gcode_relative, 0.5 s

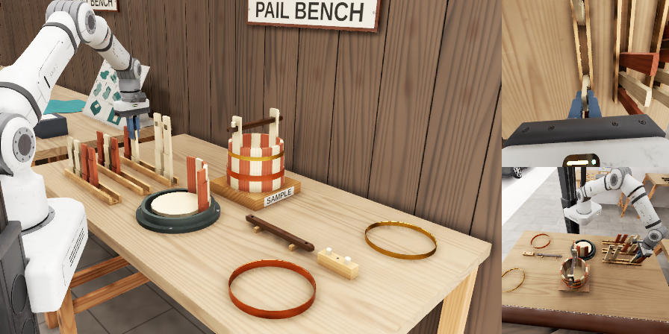R 721 -176 118, 0 -1 -100, -57 82 -1, 9. Base. Camera -790 -354 547, 93 -14 -35, -15 -99 1

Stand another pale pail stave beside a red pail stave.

G91 G1 X-17.6 Y-4.5 Z69.7 A0.0 B0.0 C-6.2 S0.0
